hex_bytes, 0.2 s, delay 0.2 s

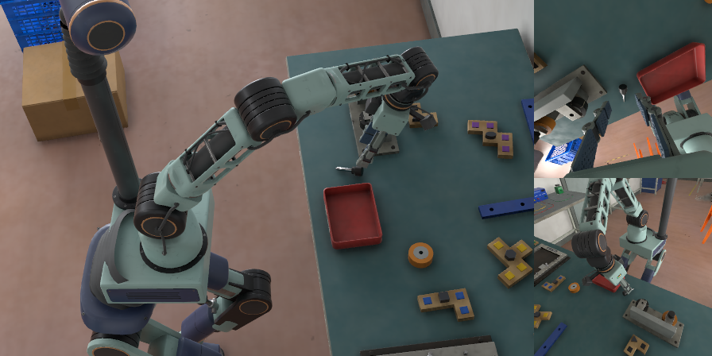R 107 1541 1233, -34 94 6, -16 0 -99, 55. Base. Camera 2455, -6 80 60, 100 7 0

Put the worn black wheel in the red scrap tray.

8176437C27DC95D717890800800800
